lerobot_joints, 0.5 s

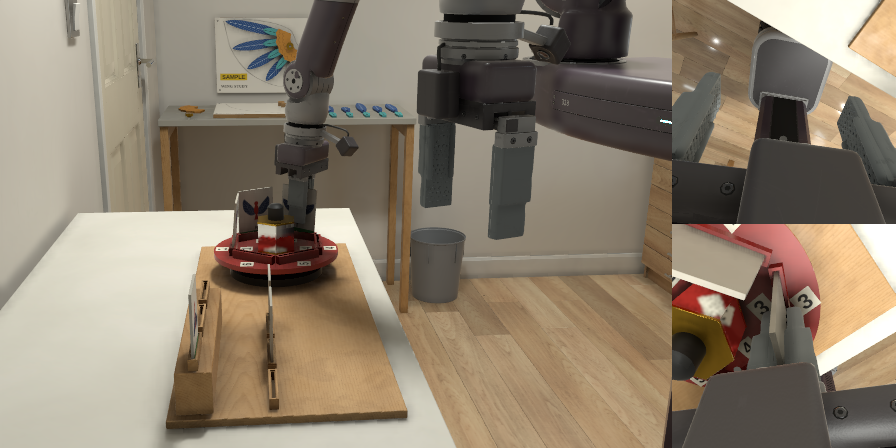R joints 58 50 35 71 7 20 -14, 300 -554 89, 6 -3 -100, -77 -64 -3, 6. L joints -16 21 21 107 0 31 16, 404 89 273, 0 0 -100, 0 -100 0, 94. Torso joints 847. Base. Camera 770 620 444, -40 -87 -28, -91 41 1
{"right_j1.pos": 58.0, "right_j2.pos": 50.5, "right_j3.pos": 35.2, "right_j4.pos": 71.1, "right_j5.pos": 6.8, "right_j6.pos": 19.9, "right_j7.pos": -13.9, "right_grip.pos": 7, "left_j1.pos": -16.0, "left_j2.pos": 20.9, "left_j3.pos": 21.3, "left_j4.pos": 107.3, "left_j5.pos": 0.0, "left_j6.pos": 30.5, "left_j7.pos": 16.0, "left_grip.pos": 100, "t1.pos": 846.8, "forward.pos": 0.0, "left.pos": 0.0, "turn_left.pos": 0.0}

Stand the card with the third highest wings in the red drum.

{"right_j1.pos": 56.8, "right_j2.pos": 53.7, "right_j3.pos": 32.3, "right_j4.pos": 68.6, "right_j5.pos": 0.5, "right_j6.pos": 25.0, "right_j7.pos": -6.8, "right_grip.pos": 0, "left_j1.pos": -16.0, "left_j2.pos": 20.9, "left_j3.pos": 21.3, "left_j4.pos": 107.3, "left_j5.pos": 0.0, "left_j6.pos": 30.6, "left_j7.pos": 15.9, "left_grip.pos": 100, "t1.pos": 846.8, "forward.pos": 0.0, "left.pos": 0.0, "turn_left.pos": 0.0}
